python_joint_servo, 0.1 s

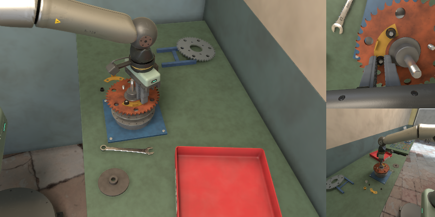R joints 12 29 16 85 -8 67 161, 600 -15 122, 0 0 -100, -40 92 0, 11. Torso joints 426. Camera 487 -669 777, 18 66 -73, 97 -22 4
arm.servo_j([0.216, 0.509, 0.271, 1.477, -0.138, 1.174, 2.802])
arm.gripper.move(0.011)
torso.move(0.426)

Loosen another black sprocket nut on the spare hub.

arm.servo_j([0.219, 0.510, 0.275, 1.477, -0.140, 1.175, 2.786])
arm.gripper.move(0.000)
